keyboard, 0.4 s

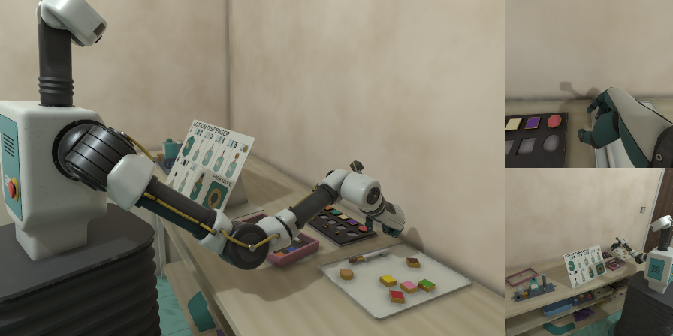R 360 473 941, -2 85 52, 100 -1 6, 22, tips 15 21 124, 15 73 125, 6 44 74, -10 40 66, -21 39 59. Base. Camera 534, 0 30 95, 100 -1 0

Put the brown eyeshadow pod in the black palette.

> d43 f5 s69 i1 e7 x1
